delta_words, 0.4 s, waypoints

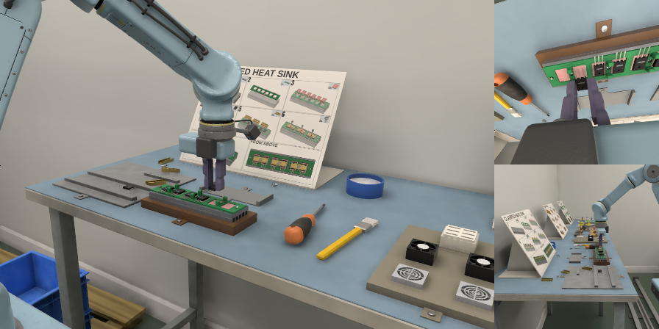R -52 263 764, 0 100 1, -84 0 54, 15. Base. Camera 335, 0 28 96, 100 -2 0

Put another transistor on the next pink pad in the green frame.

R right 1 down 13 near 1 tipaway 0 close 5 B500500500
